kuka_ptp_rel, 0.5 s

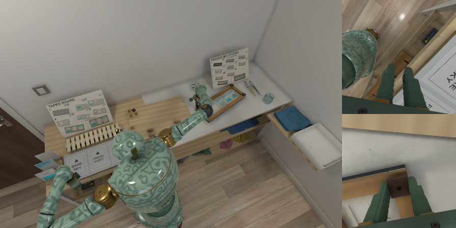R joints 66 112 -83 74 134 -81 81, 209 -743 60, 0 -1 -100, 99 -16 0, 29. L joints 81 82 -56 139 142 -126 12, 342 328 146, 0 0 -100, 100 2 0, 14. Torso joints 248. Base. Camera -324 152 1382, 40 -41 -82, -73 -69 -1

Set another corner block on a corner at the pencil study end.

R: PTP_REL {A1 -0.01, A2 -0.42, A3 -0.69, A4 -0.15, A5 -0.19, A6 0.91, A7 -0.33}
R: GRIP(0.4)
